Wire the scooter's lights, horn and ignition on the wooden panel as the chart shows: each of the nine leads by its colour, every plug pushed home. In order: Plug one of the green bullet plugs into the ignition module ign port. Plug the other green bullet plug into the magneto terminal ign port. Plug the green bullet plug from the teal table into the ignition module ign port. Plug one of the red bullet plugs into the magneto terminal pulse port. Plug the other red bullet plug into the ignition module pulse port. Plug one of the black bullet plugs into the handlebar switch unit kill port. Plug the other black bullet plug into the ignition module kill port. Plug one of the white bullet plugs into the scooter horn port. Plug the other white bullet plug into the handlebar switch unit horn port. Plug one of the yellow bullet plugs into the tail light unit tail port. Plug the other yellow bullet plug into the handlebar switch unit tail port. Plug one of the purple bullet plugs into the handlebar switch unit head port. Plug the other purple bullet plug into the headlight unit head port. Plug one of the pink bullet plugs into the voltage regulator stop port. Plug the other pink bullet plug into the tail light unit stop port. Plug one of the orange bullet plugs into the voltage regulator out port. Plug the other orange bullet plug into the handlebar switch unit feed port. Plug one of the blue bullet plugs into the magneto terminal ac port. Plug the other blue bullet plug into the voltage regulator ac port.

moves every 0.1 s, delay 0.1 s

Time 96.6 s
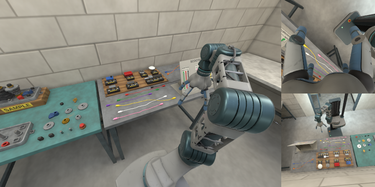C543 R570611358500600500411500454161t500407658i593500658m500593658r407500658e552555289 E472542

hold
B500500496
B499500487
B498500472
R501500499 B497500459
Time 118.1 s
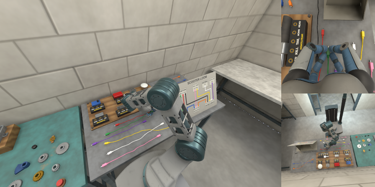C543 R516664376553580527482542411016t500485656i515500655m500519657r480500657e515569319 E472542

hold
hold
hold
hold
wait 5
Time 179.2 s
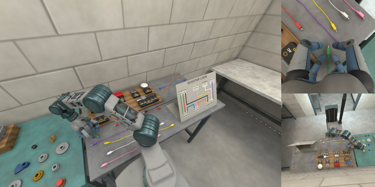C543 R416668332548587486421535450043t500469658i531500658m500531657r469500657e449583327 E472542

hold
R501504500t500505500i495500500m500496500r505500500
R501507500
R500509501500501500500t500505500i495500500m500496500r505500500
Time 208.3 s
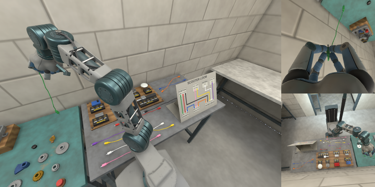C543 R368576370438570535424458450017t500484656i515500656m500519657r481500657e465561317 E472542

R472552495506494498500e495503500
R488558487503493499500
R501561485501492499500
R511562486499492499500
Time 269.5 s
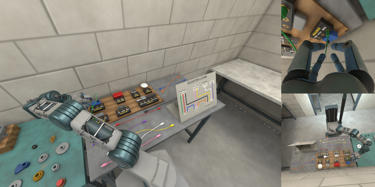C543 R393648386528574561458452577032t500474658i525500657m500526658r474500657e424589310 E472542

hold
Rt500496499i503500500m500503499r497500500
R504492501496501501500t500494499i506500500m500506499r494500500
R509481502491502504500t500494500m500506500
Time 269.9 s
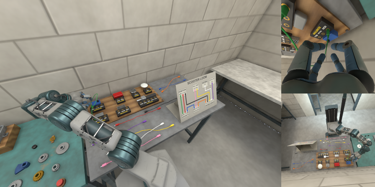C543 R394647386528574561458452577035t500473657i527500657m500527657r473500657e424589310 E472542

R521475504486503507500
R533474506482504509500e528474518
R545476509481506510500e540465516
R553480508482507510500
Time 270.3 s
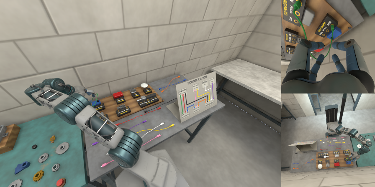C543 R403637388522588543466465588044t500468657i531500657m500532658r469500657e435578316 E472542

R560484505485507508500
R562487504488508507500
R561491501490509506500
R561494499492511505500
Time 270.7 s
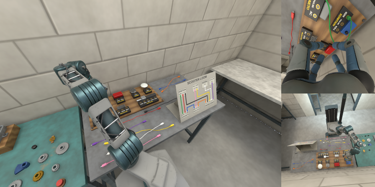C543 R428631389515596523480481596044t500468657i531500657m500532658r468500657e455565317 E472542

R560498493495513504500
R557502486496515504500
R547510474496517504500
R535518463495519505500
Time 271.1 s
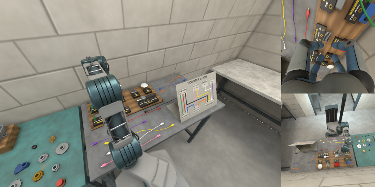C543 R453631385512598513500487599044t500468657i531500657m500532658r468500657e469558309 E472542

R517527456493517508500
R503533454490514513500
R494537460489511516500
R490538467488509519500
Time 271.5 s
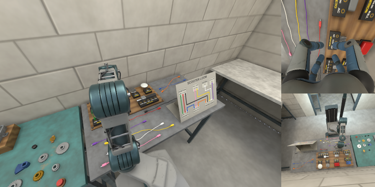C543 R458644366499600500524500597044t500468657i531500657m500532658r468500657e474556299 E472542

R491539476488506521500
R494540483489505521500
R496536491492503516500
R498530496496502510500
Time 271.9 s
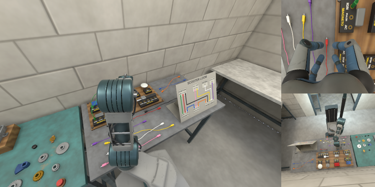C543 R454660356472595486530522593044t500468657i531500657m500532658r468500657e479558309 E472542

R499519499
R500507500500500502500
R501501500
R501500500500500500500
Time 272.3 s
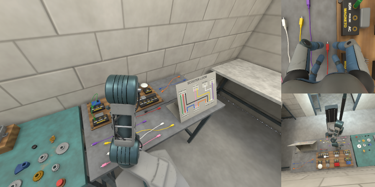C543 R453666355466593484529526592044t500468657i531500657m500532658r468500657e480559313 E472542

Rt500503500i497500500m500496500r503500500
R498505499t500505500i496500500m500495500r504500500
R495511498t500505500i496500500m500495500r504500500
R493514496t500501500i499500500m500499500r502500500
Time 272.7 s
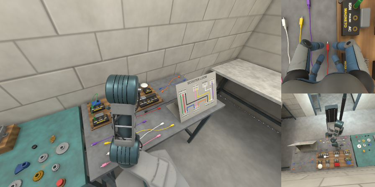C543 R453668355466593484530526592037t500472657i529500657m500528658r471500657e480559314 E472542

R493514496t500503499i495500499m500495498r505500499
R496512497t500501500i498500500m500498500r502500500
R499509499t500502499i497500499m500496499r503500499
R500506500t500502499i497500499m500496499r503500499
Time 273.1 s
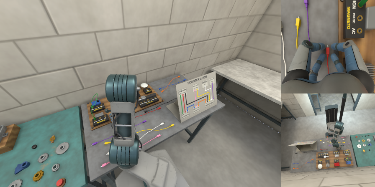C543 R450673353466593484529526592032t500474657i525500657m500525657r475500657e479561317 E472542

R500504500t500501500i499500500m500499500r501500500
Rt500501500i497500499m500498499r503500499
Rt500501500
Rm500498500
Rt500501500m500499500
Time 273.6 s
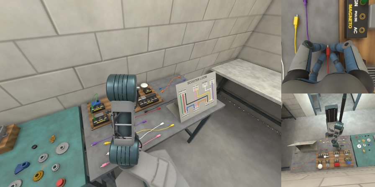C543 R450675353466593484529526592027t500476657i522500656m500522656r478500656e479561318 E472542

Ri499500500m500499500
Rt500501500r501500500
Ri499500500
Rm500499500
Rt500501500i499500500r501500500
hold
Rm500499500r501500500
Rt500501500i499500500m500498500r502500500
hold
Ri499500500
Rt500501500i499500500m500498499
Ri499500500
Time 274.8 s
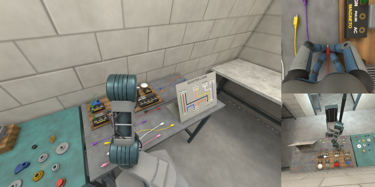C543 R450675353466593484529526592022t500479656i520500656m500520656r479500656e479561318 E472542

Rr502500499
hold
hold
hold
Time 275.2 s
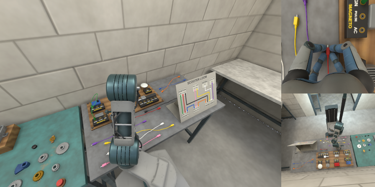C543 R450675353466593484529526592021t500480656i519500656m500520656r480500656e479561318 E472542

hold
hold
hold
Rr502500500
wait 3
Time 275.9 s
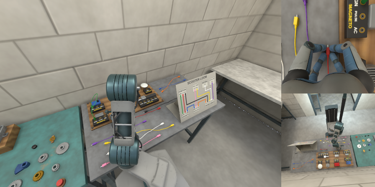C543 R450675353466593484529526592021t500480656i519500656m500520656r480500656e479561318 E472542

hold
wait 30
R500501500
hold
R500502500
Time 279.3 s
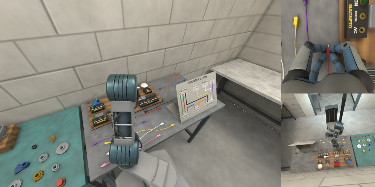C543 R450675353466593484529526592021t500480656i519500656m500520656r480500656e479561318 E472542

hold
R499503500
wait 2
R499500500
R500495500
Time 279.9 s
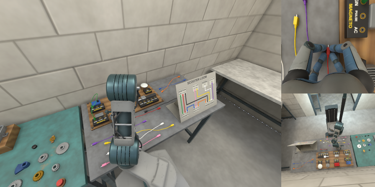C543 R450675354466593485530526592021t500480656i519500656m500519656r481500656e479561318 E472542

R501487500
R504480501
R505477502
R504480503
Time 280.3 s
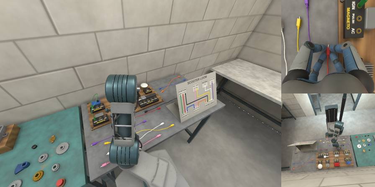C543 R451669354466593485530526592021t500480656i519500656m500520656r480500657e480559313 E472542

R502489501
hold
R500500500
hold
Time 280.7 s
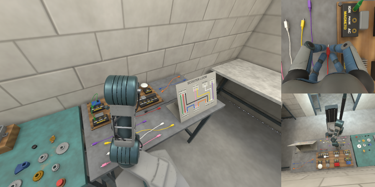C543 R452665354466593485530526592021t500480656i519500656m500520656r480500657e480558311 E472542

hold
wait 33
R508494486499497498500
R515487471499493496500
R513479460501487493500
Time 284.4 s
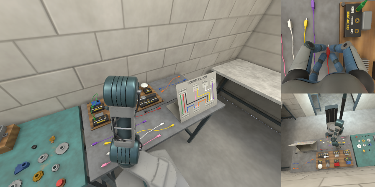C543 R455662348469593482526526593021t500480656i519500656m500520656r480500657e480557305 E472542

R502475458503481491500
R482475463506479491500
R463478470508479492500e489500454
R449485476508481494500
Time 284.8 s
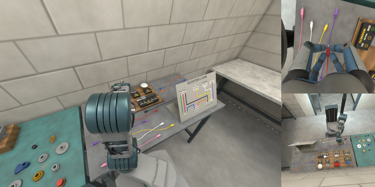C543 R449652333485598484501516599021t500480656i519500656m500520656r480500657e475555283 E472542

R441493478508483495500
R440500480509486496500
R440504480511487497500
R441507479512486497500
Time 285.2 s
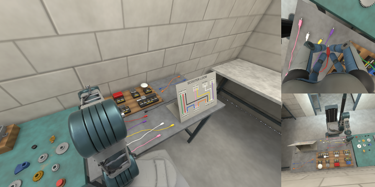C543 R425651325495600495480504598021t500480656i519500656m500520656r480500657e470555278 E472542

R445508482514485497500
R462503494516485496500
R482495507518484496500
R507486525517485496500
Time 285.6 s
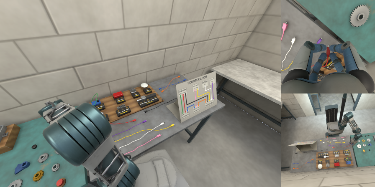C543 R409653323500599516459485590021t500480656i519500656m500520656r480500657e462557275 E472542

R527482539516486496500
R537483547515486496500
R538489548515486496500
R529500548515485495500e508499502
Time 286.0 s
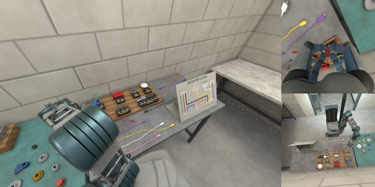C543 R421646340499593537440470574021t500480656i519500656m500520656r480500657e469555273 E472542

R517512547516484495500
R501522542517483494500
R488526536516485494500
R483525527511489496500
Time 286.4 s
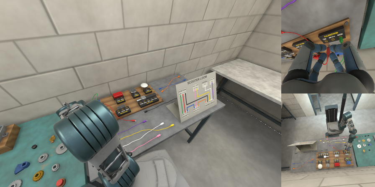C543 R422653358495583556422462550021t500480656i519500656m500520656r480500657e463556280 E472542

R485520520506493499500
R492511512
hold
hold
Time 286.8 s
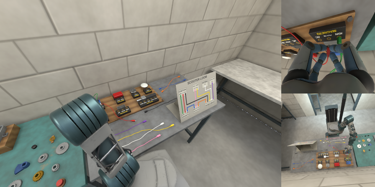C543 R417658364493580560419461543021t500480656i519500656m500520656r480500657e457559286 E472542

hold
hold
hold
hold
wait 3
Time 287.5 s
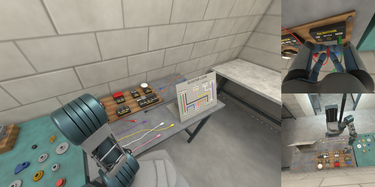C543 R418658364493580560419460543021t500480656i519500656m500520656r480500657e458559286 E472542

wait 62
R500502500
R500507498
R501513497
R500513497
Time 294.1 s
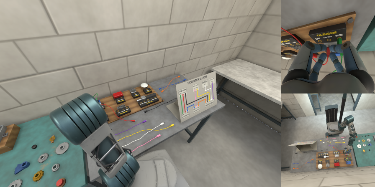C543 R418661363493580560419460543021t500480656i519500656m500520656r480500657e456559287 E472542

R500510499t500501500i499500500m500498500r502500499
R500506501
R500503503m500497499
R500502503i499500500m500497499
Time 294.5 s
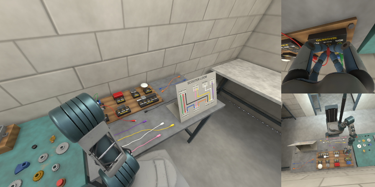C543 R418664363493580560419460543020t500481656i518500656m500520657r480500656e454560289 E472542

R500502500t500501500r503500499
R500500497m500497499
R501499494
R501500493i499500500
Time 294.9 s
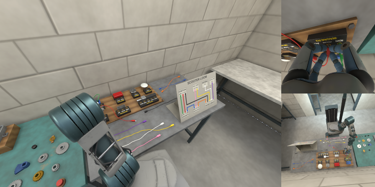C543 R418664363493580560419460543019t500481656i518500656m500520657r480500656e455560288 E472542

R501500494m500496499
R501500494
R502500494
R501501494
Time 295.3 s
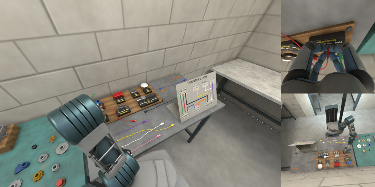C543 R418664360493580560419460543019t500481656i517500656m500519657r480500657e455559286 E472542

R501501495t500501500
R501501497
Rr504500499
Ri499500500
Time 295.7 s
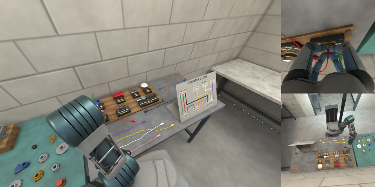C543 R419664359493580560419460543018t500482656i517500656m500519657r480500657e455559285 E472542

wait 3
Rm500496499
hold
hold
Rt500501500m500495498
hold
Rr504500499
Ri499500500
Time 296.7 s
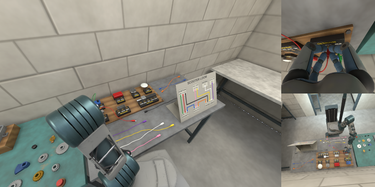C543 R419664359493580560419460543017t500483656i516500655m500519657r480500657e455559285 E472542

Rr505500498
Rr505500498
hold
hold
Rm500495498
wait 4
R500501500t500503499i497500499m500492497r508500497
Rt500510495i485500492m500480490r519500490
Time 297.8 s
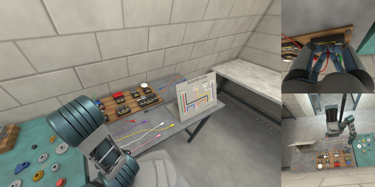C543 R419664359493580560419460543017t500483656i515500655m500519657r481500657e455559285 E472542

Rt500518489i474500483m500469480r531500480
R500502500t500519488i472500480m500464475r536500476
R500503501i476500482r535500476
R500505501
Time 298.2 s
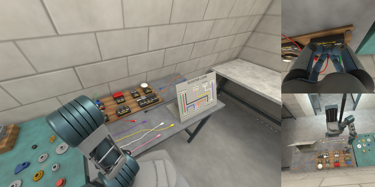C543 R419665359493580560419460543008t500490653i507500652m500517656r483500656e455559286 E472542

R500507501
R500510500
R500513500
R500514500
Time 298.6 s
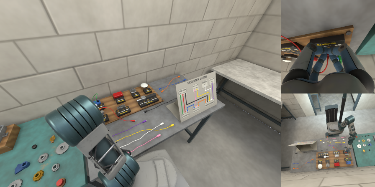C543 R418667359492579560419459543008t500490653i507500652m500517656r483500656e453560287 E472542

R501512500
hold
hold
hold
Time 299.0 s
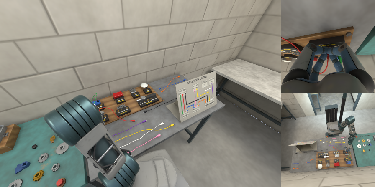C543 R418667359492578562419458542008t500490653i507500652m500517656r483500656e453560287 E472542

hold
R499501501500500500500
hold
hold
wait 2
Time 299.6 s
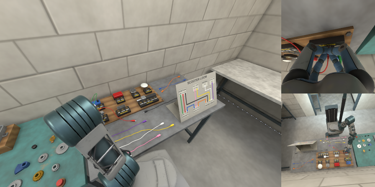C543 R418667359492578562419458542008t500490653i507500652m500517656r483500656e453560286 E472542

R500500500500500500500
hold
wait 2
R500502501t500514491i479500484m500466477r533500478
R500507500498500499500t500506496i490500493m500478487r522500487
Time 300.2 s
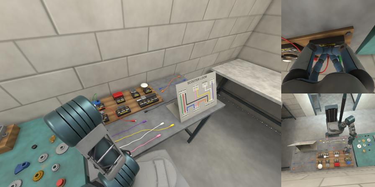C543 R418667359492578562419458542008t500490653i507500652m500517656r483500656e453560286 E472542

R501511500497499499500t500493502i508500502m500497497r503500497
Rt500486504i518500506m500508501r492500501
R501510500498500499500t500487504i517500505m500509501r491500501
Rt500484505i515500505m500509502r491500502
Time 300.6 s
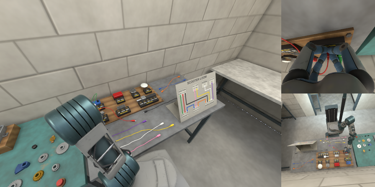C543 R418668359491579561419459542014t500487652i512500652m500521656r480500656e453561287 E472542

Rt500482507i517500507r495500502
Rt500480508i519500508m500506502r499500501
Rt500478508i521500508r501500500
R501508499t500476508i524500508
